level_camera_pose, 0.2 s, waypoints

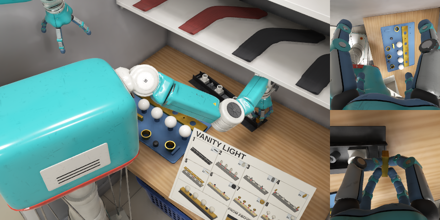R 436 1091 978, 14 99 -7, -9 -5 -99, 14, tips 0 -14 122, 15 0 122, 0 14 122, -15 0 122. L -312 646 942, 0 93 37, 4 -37 93, 126, tips 0 73 123, 73 0 123, 0 -73 123, -73 0 123. Base. Camera 1157, 1 73 68, 100 -2 0
R609773495514599493491495401014t500500500i500500500m500500500r500500500 L422662486500593537504463593126t500500500i500500500m500500500r500500500 B500500500

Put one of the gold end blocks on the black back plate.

R610773495515599494491495401000t500510494i485500493m500485491r514500493
